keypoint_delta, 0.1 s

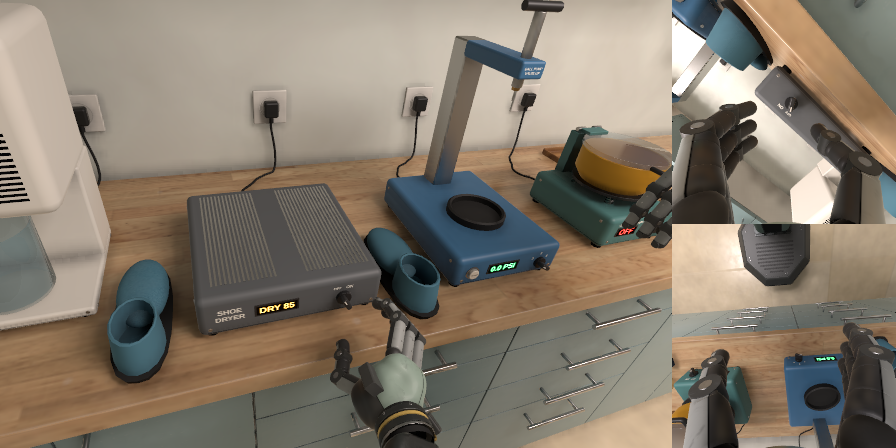R 522 290 479, 0 100 0, -95 0 -32, 126, tips 0 -75 145, 23 74 147, 0 74 147, -23 74 147. L 79 454 387, -18 17 97, -73 63 -25, 62, tips 0 40 145, 23 -39 146, 0 -40 146, -23 -39 146. Camera 525, 4 57 82, 100 -8 0

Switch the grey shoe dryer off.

done
